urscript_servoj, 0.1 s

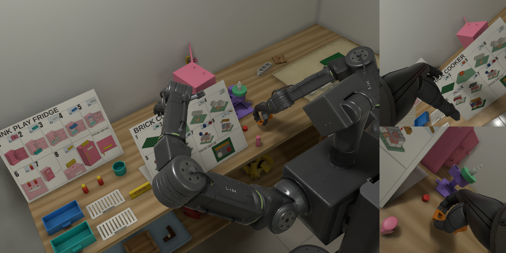R joints 106 42 -123 113 51 -56 88, 537 -148 57, 0 0 -100, 100 2 0, 20, tips 13 22 104, 20 54 105, 6 55 105, -8 33 50, -18 33 45. L joints -17 133 34 107 108 -58 43, 507 261 340, 0 0 -100, -100 0 0, 81, tips 13 10 103, 18 -89 104, 3 -90 105, -11 -90 102, -24 -88 86. Torso joints 605. Base. Camera -315 614 1178, 64 -32 -70, -54 -84 -10
servoj([1.8526, 0.7272, -2.1536, 1.9791, 0.8853, -0.9781, 1.5358]) # right
rq_move(191) # right
set_thumb([0.013, 0.022, 0.104]) # right
set_index([0.020, 0.054, 0.105]) # right
set_middle([0.006, 0.055, 0.105]) # right
set_ring([-0.008, 0.033, 0.050]) # right
set_little([-0.018, 0.033, 0.045]) # right
servoj([-0.2895, 2.3210, 0.5935, 1.8625, 1.8865, -1.0205, 0.7421]) # left
rq_move(0) # left
set_thumb([0.013, 0.010, 0.103]) # left
set_index([0.018, -0.089, 0.104]) # left
set_middle([0.003, -0.090, 0.105]) # left
set_ring([-0.011, -0.090, 0.102]) # left
set_little([-0.024, -0.088, 0.086]) # left
set_torso([0.605])
set_base([0.000, 0.000, 0.0000])

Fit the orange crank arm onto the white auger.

servoj([1.9676, 0.7250, -2.1239, 1.8942, 1.0870, -0.9519, 1.3371]) # right
rq_move(237) # right
set_thumb([0.013, 0.030, 0.103]) # right
set_index([0.019, 0.050, 0.105]) # right
set_middle([0.006, 0.053, 0.104]) # right
set_ring([-0.008, 0.034, 0.050]) # right
servoj([-0.2893, 2.3214, 0.5945, 1.8603, 1.8882, -1.0220, 0.7403]) # left
set_base([0.000, 0.000, -0.0004])
